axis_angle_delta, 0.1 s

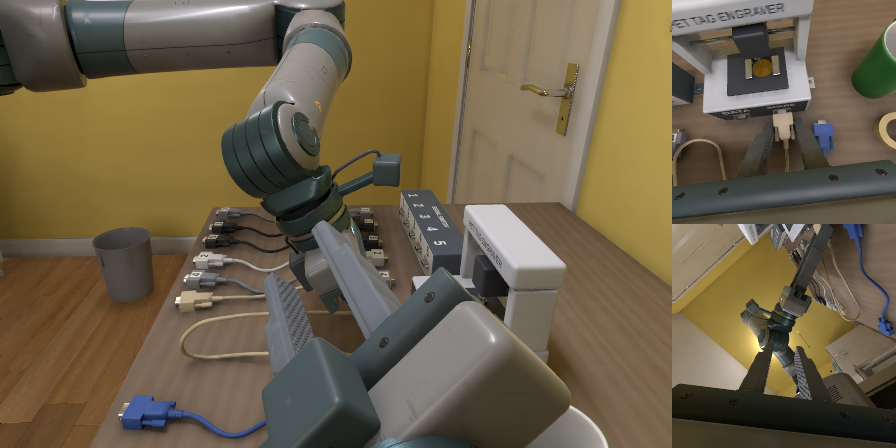R 554 -70 225, -37 93 0, -66 -26 -71, 36. L 620 101 37, 48 9 -87, 19 -98 0, 36. Camera 605 -336 373, -11 91 -40, 99 13 0

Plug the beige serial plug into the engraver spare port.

right position: 0.0 0.0 0.0
left position: 0.0 0.0 0.0; rotation: 0.28 0.81 0.52 0.1; gripper: 4.6
